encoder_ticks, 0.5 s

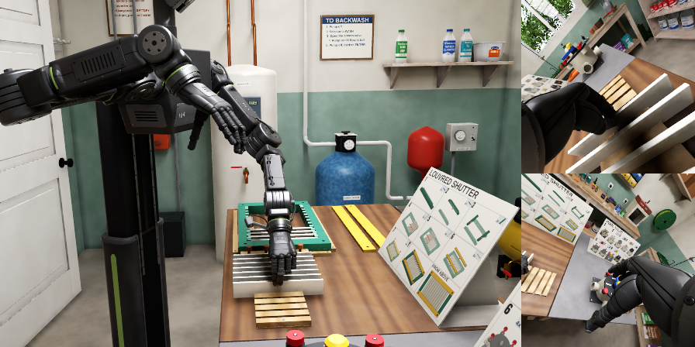R joints 121 105 -105 123 -101 72 -161, 401 -440 413, 0 0 -100, 100 0 0, 81, tips 13 -10 103, 18 89 104, 3 90 105, -11 90 102, -24 88 86. L joints 46 -7 -92 53 51 -23 1, 443 -210 47, 5 -13 -99, -38 92 -14, 0, tips 12 -33 104, 19 -45 106, 6 -46 105, -8 -34 53, -18 -33 48. Torso joints 901. Base. Camera 747 -1185 539, -32 92 -21, 94 33 -2
3425,3245,849,3447,903,2863,219,81,13,-10,103,18,89,104,3,90,105,-11,90,102,-24,88,86,2576,1970,1001,2648,2630,1786,2056,0,12,-33,104,19,-45,106,6,-46,105,-8,-34,53,-18,-33,48,901,0,0,2048

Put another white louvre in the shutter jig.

3425,3245,849,3448,903,2863,220,81,13,-10,103,18,89,104,3,90,105,-11,90,102,-24,88,86,2618,2048,1047,2857,2543,1633,2169,0,19,-70,79,15,-24,94,4,-27,93,-8,-34,51,-17,-33,45,902,0,0,2048
